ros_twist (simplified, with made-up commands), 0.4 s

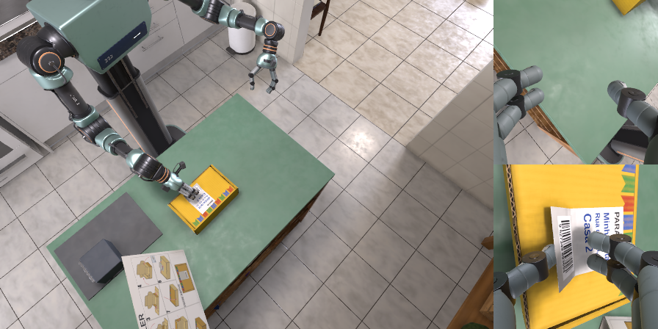R 569 -221 105, 49 22 -84, 87 -8 49, 24, tips 0 -22 145, 12 19 146, -12 18 146. L 523 314 188, 23 -67 -71, -73 -60 33, 59, tips 0 39 146, 12 -38 146, -12 -38 147. Base. Camera 995 -388 1251, -26 32 -91, 80 61 -1

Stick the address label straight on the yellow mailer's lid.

right_twist: {linear: {x: 0.014, y: 0.001, z: -0.004}, angular: {x: -0.20, y: 0.50, z: -0.11}}
right_gripper: {position: 0.049}
right_thumb: {thumb_x: 0.000, thumb_y: -0.022, thumb_z: -0.002}
right_index: {index_x: 0.000, index_y: 0.016, index_z: 0.000}
right_middle: {middle_x: 0.000, middle_y: 0.016, middle_z: 0.000}
left_twist: {linear: {x: 0.000, y: 0.000, z: 0.000}, angular: {x: 0.00, y: 0.00, z: 0.00}}
left_gripper: {position: 0.059}
left_thumb: {thumb_x: 0.000, thumb_y: 0.000, thumb_z: 0.000}
left_index: {index_x: 0.000, index_y: 0.000, index_z: 0.000}
left_middle: {middle_x: 0.000, middle_y: 0.000, middle_z: 0.000}
cmd_vel: {linear: {x: 0.000, y: 0.000}, angular: {z: 0.000}}
